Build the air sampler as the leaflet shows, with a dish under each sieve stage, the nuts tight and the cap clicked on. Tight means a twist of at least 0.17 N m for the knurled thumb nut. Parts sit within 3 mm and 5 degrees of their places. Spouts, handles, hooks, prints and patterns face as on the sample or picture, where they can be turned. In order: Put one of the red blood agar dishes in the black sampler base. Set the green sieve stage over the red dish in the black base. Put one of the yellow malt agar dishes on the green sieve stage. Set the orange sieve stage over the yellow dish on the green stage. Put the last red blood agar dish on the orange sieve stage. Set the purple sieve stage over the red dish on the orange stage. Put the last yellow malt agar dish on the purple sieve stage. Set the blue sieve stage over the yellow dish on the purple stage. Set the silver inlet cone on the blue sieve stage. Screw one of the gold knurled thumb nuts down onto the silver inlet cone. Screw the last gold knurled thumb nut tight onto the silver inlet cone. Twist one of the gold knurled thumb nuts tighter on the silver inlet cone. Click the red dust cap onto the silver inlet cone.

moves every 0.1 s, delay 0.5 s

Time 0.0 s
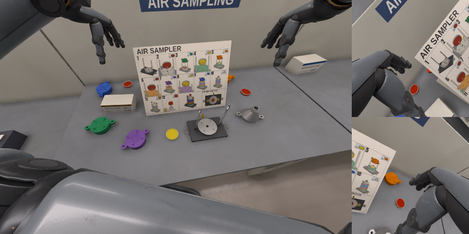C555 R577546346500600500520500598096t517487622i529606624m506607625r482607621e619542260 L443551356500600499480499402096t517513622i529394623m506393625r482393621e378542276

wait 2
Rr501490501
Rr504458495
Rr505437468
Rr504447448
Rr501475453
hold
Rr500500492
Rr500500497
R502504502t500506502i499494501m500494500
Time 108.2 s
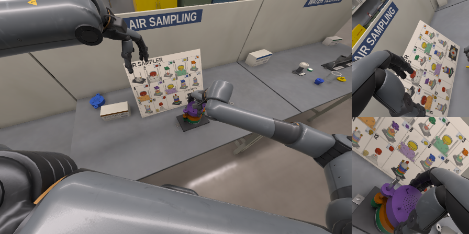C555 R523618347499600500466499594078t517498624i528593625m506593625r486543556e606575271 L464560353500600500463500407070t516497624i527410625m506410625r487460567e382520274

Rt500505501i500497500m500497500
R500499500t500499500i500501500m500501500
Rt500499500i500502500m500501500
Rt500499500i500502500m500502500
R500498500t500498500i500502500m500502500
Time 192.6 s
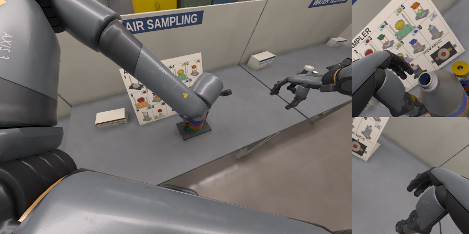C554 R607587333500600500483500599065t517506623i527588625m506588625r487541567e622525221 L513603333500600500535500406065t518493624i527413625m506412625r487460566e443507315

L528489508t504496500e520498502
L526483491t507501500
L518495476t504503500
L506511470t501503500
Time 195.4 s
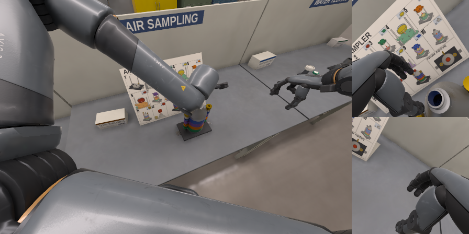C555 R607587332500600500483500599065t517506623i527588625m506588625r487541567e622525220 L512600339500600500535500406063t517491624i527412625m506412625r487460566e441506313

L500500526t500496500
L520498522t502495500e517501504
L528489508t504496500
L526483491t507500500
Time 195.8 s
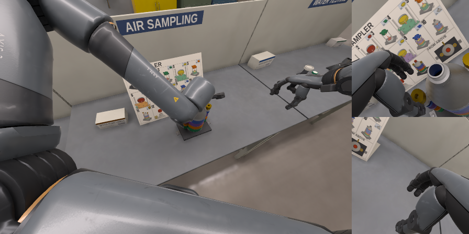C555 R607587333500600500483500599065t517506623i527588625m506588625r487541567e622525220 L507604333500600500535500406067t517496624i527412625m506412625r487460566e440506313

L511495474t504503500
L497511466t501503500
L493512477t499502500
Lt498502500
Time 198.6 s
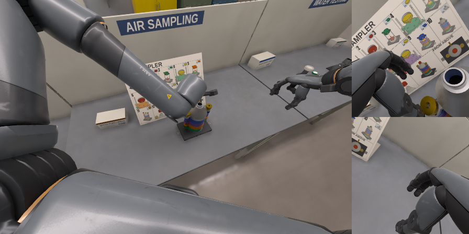C555 R607587333500600500483500599065t517506623i527588625m506588625r487541567e623525221 L504604339500600500535500406069t514497624i527412625m506412625r487460566e437506313

L493512477t499502500
hold
hold
L502500501
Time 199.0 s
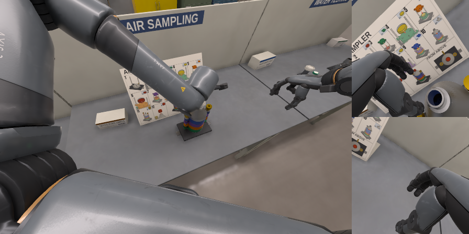C555 R607587332500600500483500599065t517506623i527588625m506588625r487541567e622525220 L512601339500600500535500406063t517491623i527412625m506412625r487460566e441505312

hold
hold
L499499499
hold
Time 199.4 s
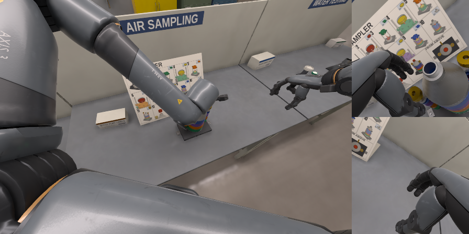C555 R607587333500600500483500599065t517506623i527588625m506588625r487541567e623525220 L511604331500600500535500406065t517494623i527412625m506412625r487460566e444506314

L500500500
hold
hold
hold
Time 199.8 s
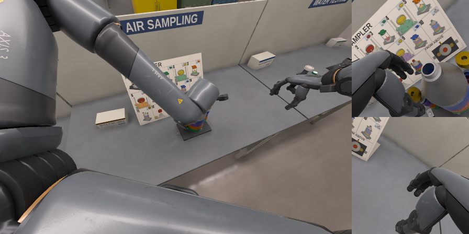C555 R607587333500600500483500599065t517506623i527588625m506588625r487541567e622525221 L511604331500600500535500407065t517494623i527412625m506412625r487460566e443506314

L499499499500497500500t499494500i500505500m500506500
L500500499500494500500t499488500i499511500m500511500
L501500499500491500500t500488500i499512500m500512500
L501500499500488500500t500499500i500503500m500504500e511499500
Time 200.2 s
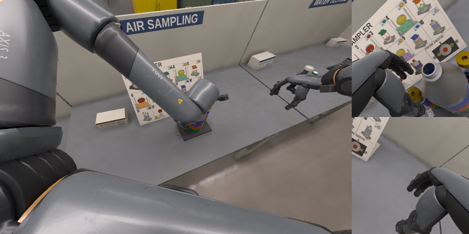C555 R607587333500600500483500599065t517506623i527588625m506588625r487541567e622525220 L511604331500600500535500407065t517494623i527412625m506412625r487460566e443506314

L501500498500486500500t501492499i500503500m500504499r500500499
L501499497500484500500t502478495i499508498m500508497r500500497
L500500497500482500500t503463489i499518496m500517494
L500500498500482500500t503465488i499518496m500516495r500500497
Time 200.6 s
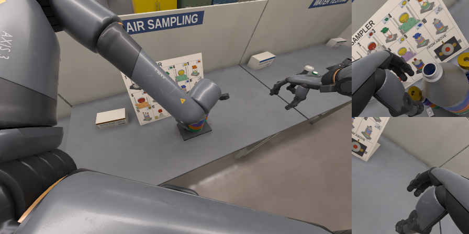C555 R607587333500600500483500599065t517506623i527588625m506588625r487541567e622525220 L511604331500600500541500409050t516486624i527420625m506419625r487460566e444506314

L499499500500482500500t503471490i499513497m500512497r500500497
L497499502500482500500t500511503i501490503m500491505r500500504
L497499501500483500500t500514503i501489503m500490505
L497500500500485500500t500514502i501487503m500489504r500500504
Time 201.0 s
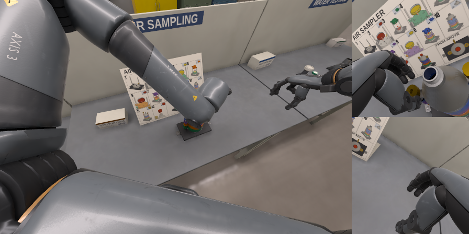C555 R607587333500600500483500599065t517506623i527588625m506588625r487541567e622525221 L511604330500600500560500420032t517477622i526428624m506428623r487460564e449507314

R499500500 L499500498500488500500t500507500i500496500m500497500e509497497
R501500499 L501500497500490500500t500499500i500501500m500501499e519481486
R501500499 L502499498500492500500t500497500m500503499e522476481
L501498499500494500500t500497500i500502500e516483485
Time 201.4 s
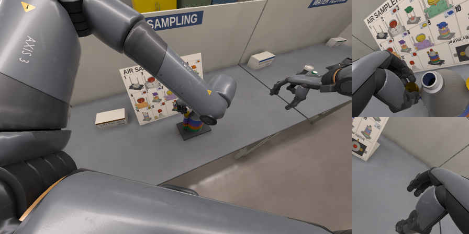C555 R607587333500600500483500599065t517506623i527588625m506588625r487541567e622525220 L511604329500600500579500439024t517473623i525433624m506432623r487460564e454508315

hold
hold
hold
hold
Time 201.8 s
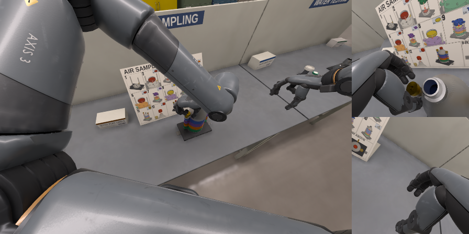C555 R607587333500600500483500599065t517506623i527588625m506588625r487541567e622525220 L511604328500600500589500454039t517481624i526426625m506426625r487460567e459506312

L501500500
L501501500
hold
hold
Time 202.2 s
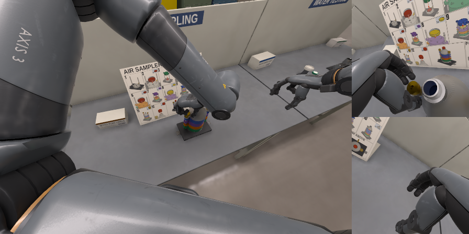C555 R607587333500600500483500599065t517506623i527588625m506588625r487541567e622525220 L511604328500600500591500458036t517479624i526427625m506427625r487460567e463501309

hold
Lt500495500i499506500m500505500
hold
Lt500495500i499506500m500505500
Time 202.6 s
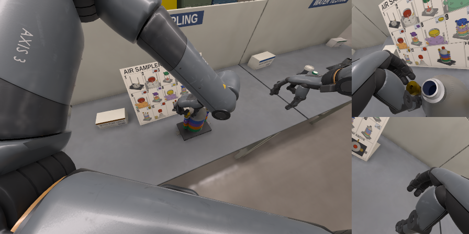C555 R607587333500600500483500599065t517506623i527588625m506588625r487541567e622525221 L511604328500600500591500458036t517479624i526427625m506427625r487460567e463501309

Lt500495500i499506500m500506500
Lt500495500i499506500m500505500
Lt500495500i500501500m500506500
Lt500500499i500500499m500506500
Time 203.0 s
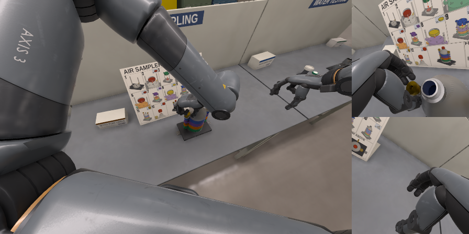C555 R607587333500600500483500599065t517506623i527588625m506588625r487541567e622525220 L512604328500600500591500458031t517478624i526430625m506430625r487460567e463502309

Lt501492498i499508498m500504498
Lt502478493i499516496m500509495r500500497
Lt503469488i498520494m500513493
L500499500500507500500t503471489i499518494m500512494r500500497
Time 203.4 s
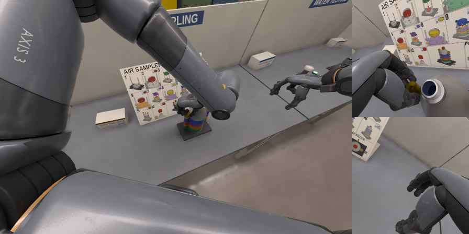C555 R607587333500600500483500599065t517506623i527588625m506588625r487541567e622525220 L511604328500600500591500458021t517473624i525435626m506436625r487460567e463501309

L500499500500519500500t504472490i499517494r500500497
L500499500500527500500t504473490r500500497e490490495
L500499500500530500500r500500497
L500499500500531500500
L500499500500531500500r500500497
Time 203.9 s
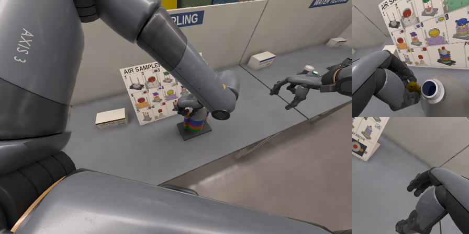C555 R607587333500600500483500599065t517506623i527588625m506588625r487541567e622525220 L511604328500600500591500458017t516471623i525437625m506438624r487460564e463502309

L500499500500530500500
L500499500501530500500e479494496
L500499501501530500500r500499499
L500499501500530500500t504471488i499518493m500512494
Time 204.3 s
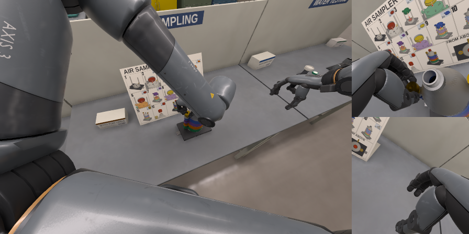C555 R607587333500600500483500599065t517506623i527588625m506588625r487541567e622525221 L512604328500600500570500428017t516470623i525437625m506438624r487460561e459498308

L500499501500523500500r500499499
L500499501500511500500r500499499e490498499
L500499501500503500500t504467486i498519492m500514493r500499499
Lt505464484i498521492m500515493r500499499
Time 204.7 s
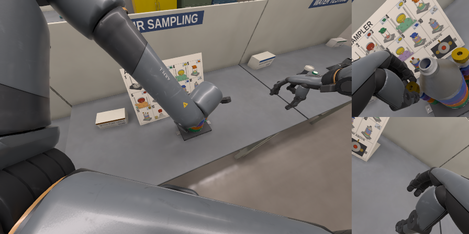C555 R607587333500600500483500599065t517506623i527588625m506588625r487541567e622525220 L512604328500600500530500405017t516470623i525437625m506439624r487460558e450496306

Lt505462482i498522491m500516492
L500499501500499500500t502480493i499511496m500508496
L500499501500498500500t500501500i500500501m500499500
L500499501500497500500i500499500r500501501
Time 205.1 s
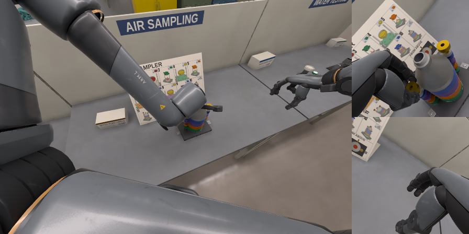C555 R607587333500600500483500599065t517506623i527588625m506588625r487541567e623525220 L512604328500600500498500400016t517470623i525437625m506439624r487459557e442496306

Lt500501500i500498500m500498500
L500500500500487500500t500501500m500498500
L500500500500468499500t500501500i500497500m500497500e529500501
L501500500500455500500t500506500i501493500m500492500r500501503
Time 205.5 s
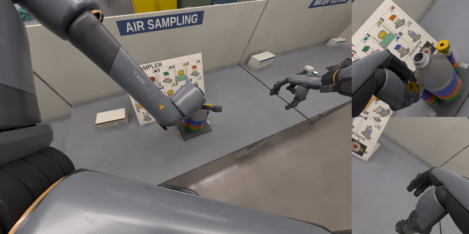C555 R607587333500600500483500599065t517506623i527588625m506588625r487541567e622525221 L511604328500600500498500400016t517470623i525437625m506439624r486458556e442496306

L501500499500451500500t501506499r500501505
L501501499499450500500t501505499m500494500r500500506e532511503
L500501499499450500500t500501500r500500506
L499500498500462500500t500499500
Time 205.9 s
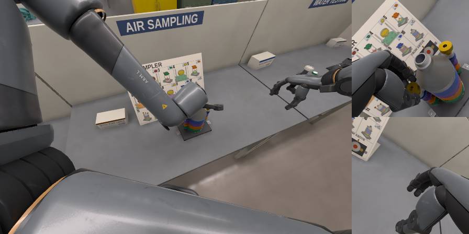C555 R607587333500600500483500599065t517506623i527588625m506588625r487541567e622525221 L511604328500600500508500400022t517474624i525435625m506437624r487459557e445496306

L499500499500482501500r500501503
hold
Lr500500501
L500500500500500500500t500499500
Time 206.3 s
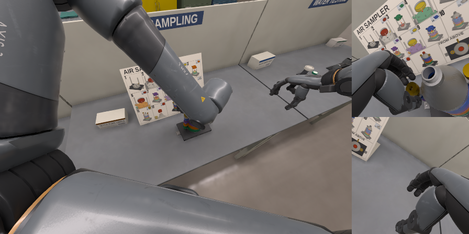C555 R607587333500600500483500599065t517506623i527588625m506588625r487541567e622525221 L511604329501600500570500429035t517480623i526428625m506429624r487459562e458498308

Lt500496500i499507499m500505500
hold
Lt500496500i499507499
Lt500497500i500505500m500505500
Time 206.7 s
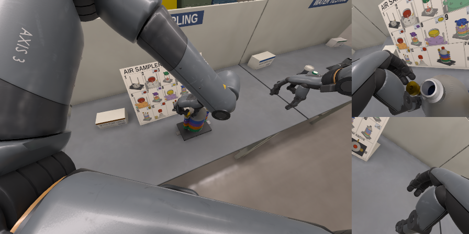C555 R607587333500600500483500599065t517506623i527588625m506588625r487541567e622525220 L512604328500600500590500457035t516480623i526428625m506428624r487460566e464501309

Lt500497500i500499500m500505500
Lt500497500i500499500m500505500
Lt500496500m500505500
Lm500499500
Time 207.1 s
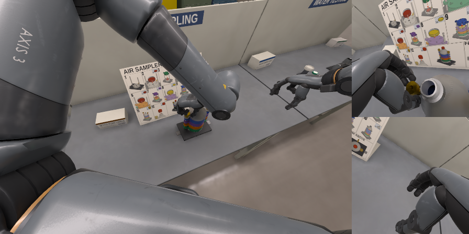C555 R607587333500600500483500599065t517506623i527588625m506588625r487541567e622525220 L512604328500600500590500457027t517476623i525433624m506432624r487460567e464501308

Lt501490498i500506499m500506498r500500499
Lt503478493i499512497m500512495r500500497
Lt504468486i499517494m500518491
Lt503475491i499512496m500513494r500500497
L500500500500507500500t503474491i499514496m500514494r500500497
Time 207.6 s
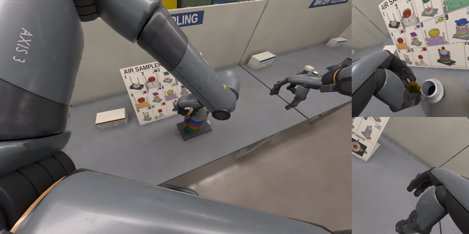C555 R607587333500600500483500599065t517506623i527588625m506588625r487541567e622525220 L512604328500600500590500457021t516473623i525434625m506437625r487460567e464501309

L500499501500519500500r500500497
L500499501500527500500r500500497
L500500501500530500500
L500500501500530500500t504474490r500499497e484490496
L500500501500530500500
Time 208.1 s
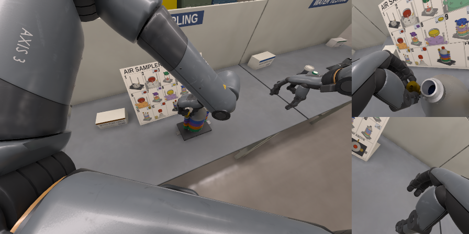C555 R607587333500600500483500599065t517506623i527588625m506588625r487541567e622525220 L512604328500600500590500457017t516470623i525436624m506438624r487460564e464501309

L501500501500531500500t504472489i499515495m500513494r500499498
L501500501500531500500r500499498
L501500501500530500500t503469487i499517494m500515493e476496497
L501500501500530500500t504465484i498519493m500516492r500499499
